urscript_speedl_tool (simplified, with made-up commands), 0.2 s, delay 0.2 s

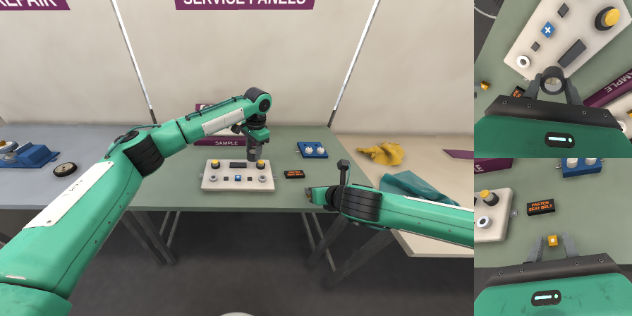R 273 476 387, -6 68 73, 100 -1 8, 39. L 63 416 523, 0 100 -1, -53 1 85, 47. Base. Head 0 40. Camera 516, 0 64 76, 100 0 0

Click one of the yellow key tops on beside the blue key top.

right: speedl(in_tool([0.000, 0.000, 0.000, 0.00, 0.00, 0.00]), a=5)
right: rq_move(166)
left: speedl(in_tool([-0.021, -0.007, 0.009, 0.00, 0.00, -0.11]), a=5)
left: rq_move(168)
set_base([0.000, 0.000, 0.00])
set_head([0.00, 0.00])
